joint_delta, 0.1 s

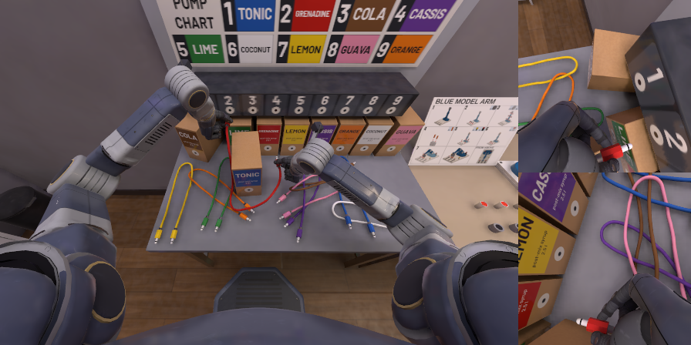R joints 43 50 -82 108 35 -86 163, 504 -77 923, 51 66 -55, 7 -67 -74, 6, tips 14 31 124, 16 57 126, 7 45 63, -10 43 56, -22 42 51. L joints 33 72 -66 92 53 -94 158, 590 112 1039, 53 -60 -60, -3 -71 70, 6, tips 16 -30 124, 16 -57 125, 7 -45 62, -10 -43 55, -22 -42 50. Torso joints 591. Base. Head 0 55. Camera 106 0 1441, 57 0 -82, 0 -100 0

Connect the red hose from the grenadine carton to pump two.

R413430586395423518482494t503520494i503480492m500500500r500500500l500500500 L477507503447491522495494t501483495i503517493m500500500r500501500l500500500 B500500500 E500499
